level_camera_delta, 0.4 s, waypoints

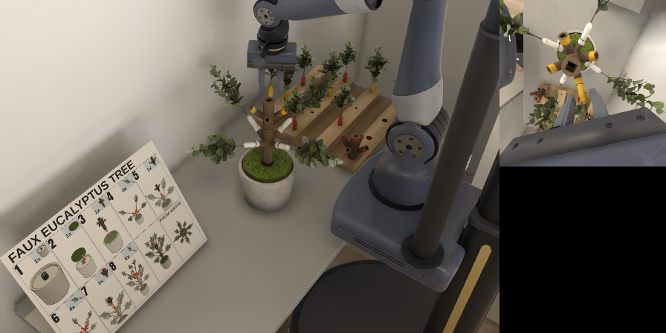R 46 854 1128, -1 100 7, -100 -1 8, 30. Base. Camera 1173, 0 71 71, 100 1 0

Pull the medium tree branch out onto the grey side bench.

R500510501500500500470 B500500500
